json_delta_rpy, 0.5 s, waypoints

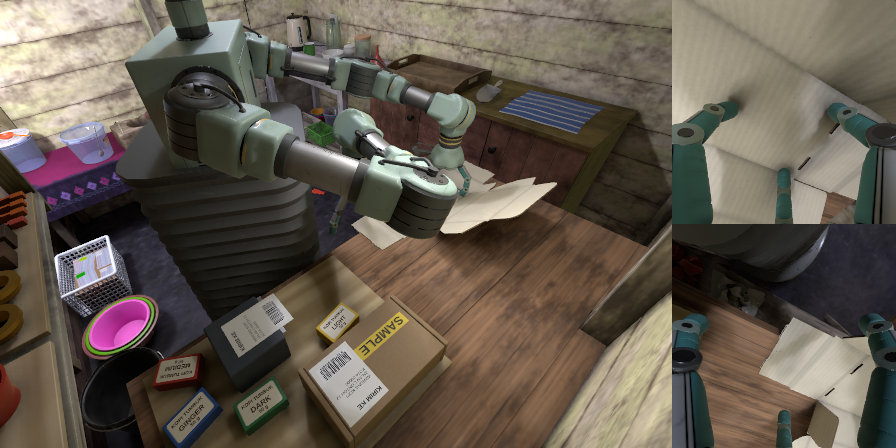R 325 -116 880, 4 -6 -100, 88 48 1, 142, tips 0 -93 140, 80 46 140, -80 46 140. L 596 1 837, 0 0 -100, 3 100 0, 111, tips 0 63 146, 56 -32 146, -54 -31 146. Base. Camera 203 -729 1435, 6 73 -68, 99 -15 -6

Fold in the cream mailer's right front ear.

{"right": {"position": {"x": 23.1, "y": 18.8, "z": -18.8}, "rotation": {"roll": -12.0, "pitch": -6.3, "yaw": 0.8}, "thumb": {"thumb_x": 0.0, "thumb_y": 0.7, "thumb_z": 0.1}, "index": {"index_x": 0.3, "index_y": 0.0, "index_z": 0.1}, "middle": {"middle_x": 0.0, "middle_y": 0.1, "middle_z": -0.1}}, "left": {"position": {"x": -0.8, "y": 1.8, "z": -4.5}, "rotation": {"roll": 0.3, "pitch": 0.0, "yaw": 0.1}, "grip": 0.67, "thumb": {"thumb_x": 0.0, "thumb_y": -0.8, "thumb_z": 0.1}, "index": {"index_x": -5.1, "index_y": 2.0, "index_z": 1.1}, "middle": {"middle_x": 4.0, "middle_y": 1.8, "middle_z": 0.7}}, "base": {"forward": 0.0, "left": -0.1, "turn_left": 0.0}}
